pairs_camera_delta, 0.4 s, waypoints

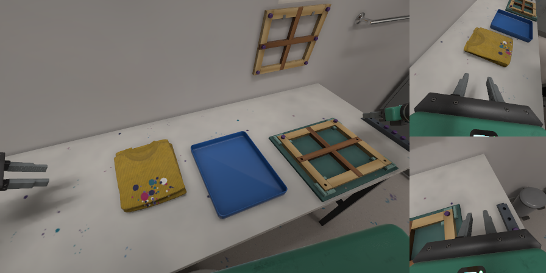R 681 -89 762, -17 -3 99, 97 -16 16, 25. L -435 103 494, 61 17 78, 57 59 -57, 43. Base. Camera 571, 0 -69 -72

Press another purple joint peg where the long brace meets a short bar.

R: position x=+91 y=+17 z=-1 rotation rx=-0.9 ry=+0.3 rz=-0.3 | L: position x=+0 y=+0 z=+0 rotation rx=+0.0 ry=+0.0 rz=+0.0 | base forward=+0 left=+0 turn_left=+0.0
